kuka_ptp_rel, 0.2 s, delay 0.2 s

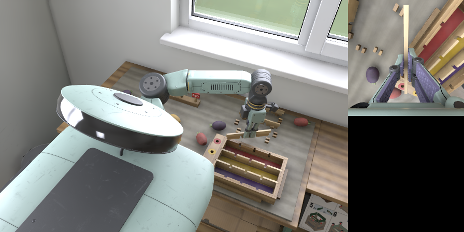R joints -33 109 78 103 69 96 -17, 663 -176 94, 1 0 -100, -83 -55 0, 6. Torso joints 562. Base. Camera -219 -288 1014, 64 31 -70, 44 -90 0

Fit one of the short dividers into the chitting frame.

PTP_REL {A1 -1.83, A2 1.24, A3 -0.47, A4 3.15, A5 -1.83, A6 -1.59, A7 -9.61}
GRIP(0.0)
